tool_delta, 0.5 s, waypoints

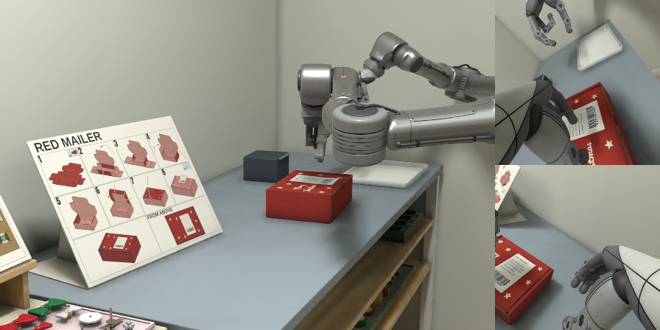R 286 288 1987, -5 97 -25, -98 0 19, 43, tips 14 21 134, 26 80 135, 7 80 135, -11 43 72. L 184 355 1744, 0 100 -1, -13 -1 -99, 25, tips 15 -21 123, 17 -77 123, 7 -47 79, -11 -44 71. Camera 1259, 0 21 98, 100 0 0

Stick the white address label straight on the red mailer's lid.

R500500500500500500501t500500500m500501500r500500499 L524440546501499516499t500499499i499498501m500499501r500500501
